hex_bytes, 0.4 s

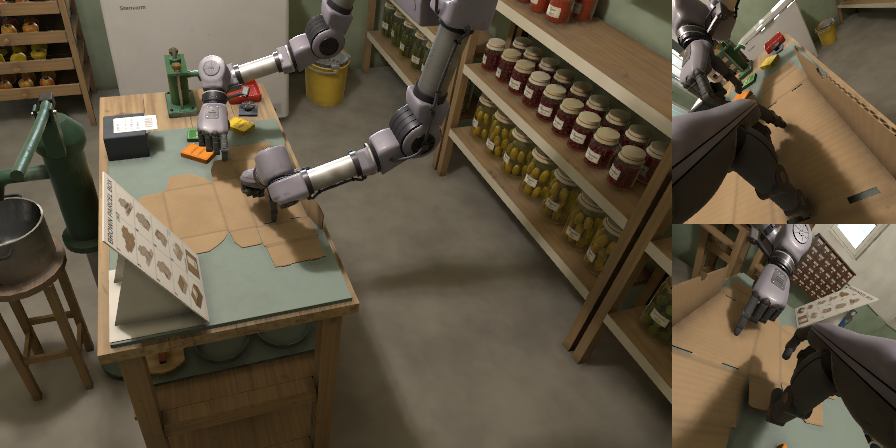R -252 854 1229, 2 98 -19, 10 -19 -98, 27, tips 17 20 112, 24 80 112, 5 43 74, -11 40 66, -27 37 59. L -127 902 1102, -1 100 1, 43 2 -90, 72, tips 15 14 122, 26 -103 125, 5 -43 75, -11 -40 66, -27 -38 60. Base. Camera 1726, 4 66 75, 100 -6 0

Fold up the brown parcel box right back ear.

7C96B9A08734803811A8C7E57B1801800800800800800800800800800800800800800800800800800800675800800800800800800800800800800800800800800800800800800
